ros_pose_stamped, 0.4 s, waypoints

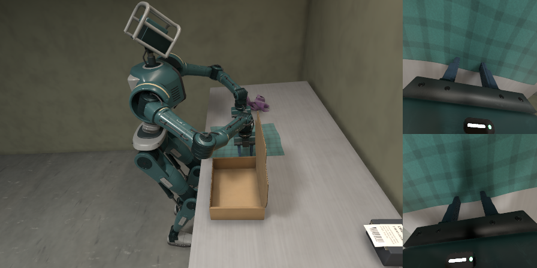R 457 -159 14, 1 0 -100, 100 2 1, 46. L 451 112 14, 1 1 -100, -100 -2 -1, 46. Base. Camera 404 -1156 828, -13 82 -56, 99 8 -11
right_pose: {position: {x: 0.4573, y: -0.1588, z: 0.0137}, orientation: {x: 0.700, y: 0.714, z: 0.002, w: 0.002}}
right_gripper: {position: 0.0464}
left_pose: {position: {x: 0.4506, y: 0.1115, z: 0.0137}, orientation: {x: -0.713, y: 0.701, z: 0.000, w: 0.006}}
left_gripper: {position: 0.0462}
base: {forward: 0.0000, left: 0.0000, turn_left: 0.000}

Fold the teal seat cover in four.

right_pose: {position: {x: 0.4574, y: -0.1588, z: 0.0076}, orientation: {x: 0.700, y: 0.714, z: 0.001, w: 0.001}}
right_gripper: {position: 0.0425}
left_pose: {position: {x: 0.4507, y: 0.1115, z: 0.0087}, orientation: {x: -0.713, y: 0.701, z: 0.000, w: 0.006}}
base: {forward: 0.0000, left: -0.0001, turn_left: 0.000}
